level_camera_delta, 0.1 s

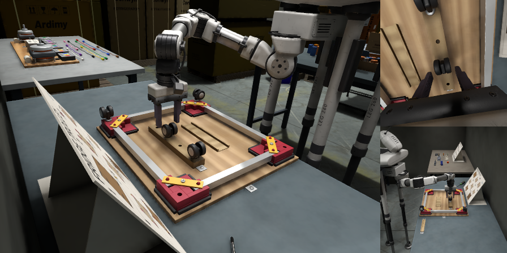R -54 346 722, 0 100 0, -80 0 -60, 54. Base. Camera 420, 2 45 89, 100 -5 0

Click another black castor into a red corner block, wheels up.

R500518500500500500500
